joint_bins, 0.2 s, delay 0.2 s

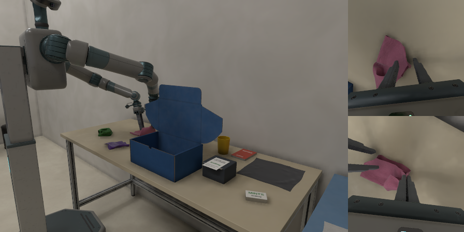R joints 76 14 -108 64 89 -62 27, 692 -79 71, -1 6 -100, 41 -91 -6, 3. L joints 62 20 -90 64 85 -56 -2, 676 52 30, 1 -34 -94, 68 69 -25, 46. Torso joints 876. Base. Camera -204 -1446 528, 61 76 -23, 78 -62 0

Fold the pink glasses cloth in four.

128 128 128 128 128 128 128 3 128 128 128 128 128 128 128 91 128 128 128 128
